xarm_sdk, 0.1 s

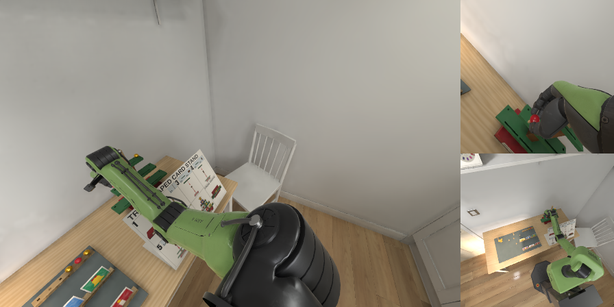R 714 -197 240, 8 -19 -98, 98 17 4, 14, tips 15 31 124, 24 59 125, 6 60 126, -10 43 56. Base. Head -60 39. Camera 92 -75 737, 39 -68 -63, -87 -50 0
arm.set_servo_cartesian([714.5, -196.6, 240.4, 177.5, 11.7, 99.5])
arm.set_gripper_position(122)
arm.move_thumb(15.0, 30.7, 124.2)
arm.move_index(23.9, 59.1, 124.9)
arm.move_middle(6.1, 59.8, 125.6)
arm.move_ring(-9.9, 43.3, 56.1)
base.move(0.0, 0.0, 0.0)
head.move(-60.3, 38.8)

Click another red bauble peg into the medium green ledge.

arm.set_servo_cartesian([747.0, -178.1, 235.7, 173.0, 13.7, 102.3])
arm.set_gripper_position(0)
arm.move_thumb(16.0, 38.9, 122.1)
arm.move_index(22.9, 54.5, 123.3)
arm.move_middle(6.0, 55.7, 124.0)
head.move(-60.2, 38.8)
